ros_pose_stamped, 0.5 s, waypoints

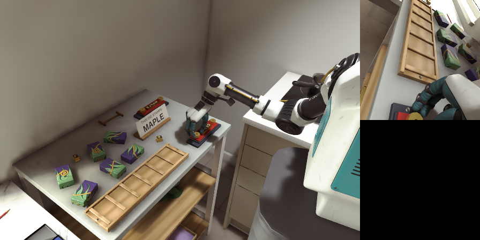R 462 -354 911, -2 -2 -100, 51 86 -3, 29, tips 15 24 124, 23 69 125, 6 69 125, -10 41 66, -21 39 60. Base. Camera 144 561 1654, 33 -75 -58, -90 -43 4
pose: {position: {x: 0.4618, y: -0.3539, z: 0.9109}, orientation: {x: -0.266, y: -0.964, z: 0.011, w: 0.007}}
gripper: {position: 0.0292}
thumb: {thumb_x: 0.0149, thumb_y: 0.0244, thumb_z: 0.1243}
index: {index_x: 0.0235, index_y: 0.0687, index_z: 0.1252}
middle: {middle_x: 0.0061, middle_y: 0.0686, middle_z: 0.1253}
ring: {ring_x: -0.0102, ring_y: 0.0406, ring_z: 0.0655}
little: {little_x: -0.0213, little_y: 0.0388, little_z: 0.0597}
base: {forward: 0.0000, left: 0.0000, turn_left: 0.000}

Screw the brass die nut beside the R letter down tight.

pose: {position: {x: 0.4627, y: -0.3528, z: 0.9087}, orientation: {x: -0.122, y: -0.992, z: 0.010, w: 0.008}}
gripper: {position: 0.0293}
thumb: {thumb_x: 0.0150, thumb_y: 0.0244, thumb_z: 0.1244}
index: {index_x: 0.0234, index_y: 0.0688, index_z: 0.1252}
middle: {middle_x: 0.0061, middle_y: 0.0681, middle_z: 0.1253}
ring: {ring_x: -0.0102, ring_y: 0.0406, ring_z: 0.0657}
little: {little_x: -0.0210, little_y: 0.0388, little_z: 0.0597}
